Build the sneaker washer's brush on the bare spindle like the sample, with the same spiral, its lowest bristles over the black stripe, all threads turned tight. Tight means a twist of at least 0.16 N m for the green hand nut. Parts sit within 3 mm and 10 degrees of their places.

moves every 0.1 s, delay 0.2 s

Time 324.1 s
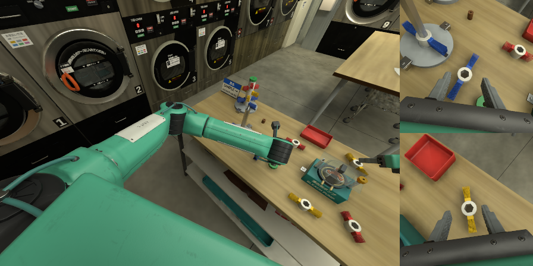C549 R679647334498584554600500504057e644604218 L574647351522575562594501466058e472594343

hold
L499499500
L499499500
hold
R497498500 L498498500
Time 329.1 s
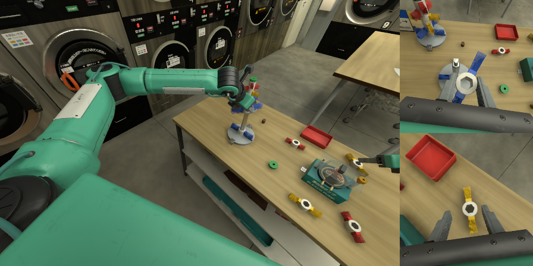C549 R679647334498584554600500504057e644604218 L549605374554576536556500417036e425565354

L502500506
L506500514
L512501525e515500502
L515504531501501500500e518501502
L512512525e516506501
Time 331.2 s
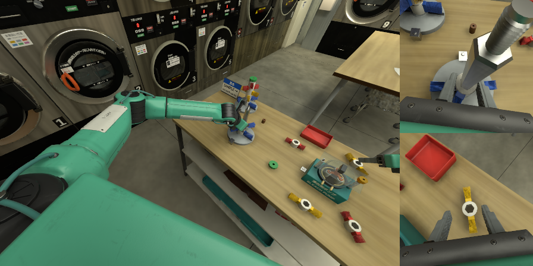C549 R679647334498584554600500504057e643604218 L556649387555575536555500416037e435586351

hold
L496499499500499501500
hold
hold
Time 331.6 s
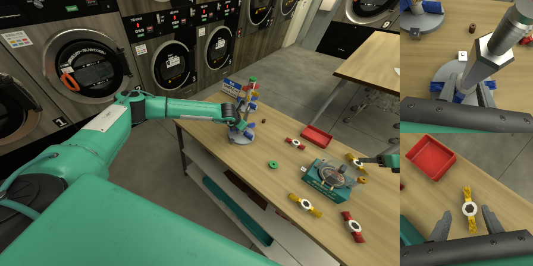C549 R679647334498584554600500504057e643604218 L556649387555576536555500416048e435586351

L498497499
L495492496
L490485493500501500500
L481473487500503500500
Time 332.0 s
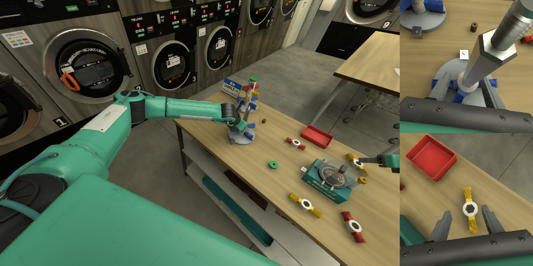C549 R679647334498584554600500503057e644604218 L556648387555576536555500416059e434586351

L476465480500507500500
L484467467500515500500e476476502
L498475455499522501500
L516488446499525502500
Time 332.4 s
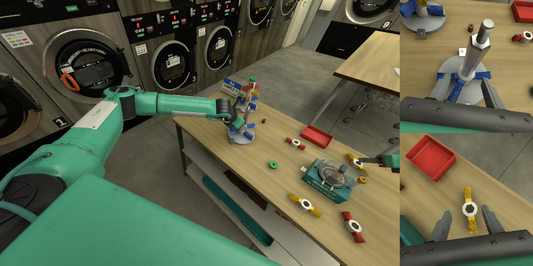C549 R679647334498584554600500504057e644604218 L548636379558576530546500411059e424578352

L528500442499526502500
L535507440499526502500
L536509441499524502500
L536510442500523502500e544504501
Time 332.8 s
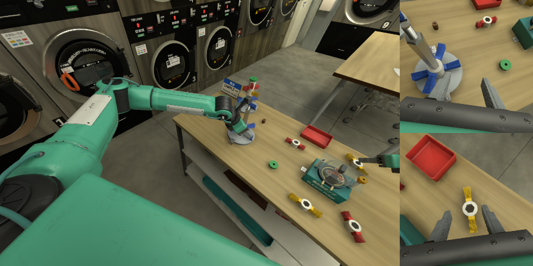C549 R679647334498584554600500504057e644605219 L556634359562578510515500401059e430576353

L536511444500523502500e546504499
L536511445500523501500e548507496
L535512445500522501500
L535511445501522501500
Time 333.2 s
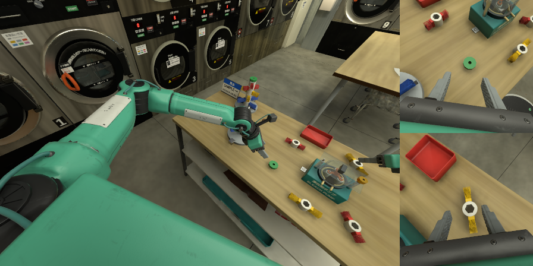C549 R679647334498584554600500503057e644605219 L571639335559580489482500402059e449578353

L535511445501522501500
L534511447501521502500
L530510453501519501500
L522507465501514501500
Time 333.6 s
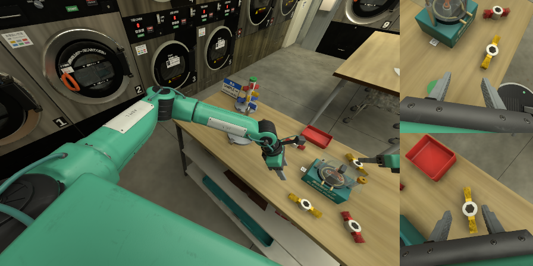C549 R679647334498584554600500504057e643605219 L588645310550581470448500414059e470583347

L513504477500509500500
L505500489
L500500497500502500500
hold
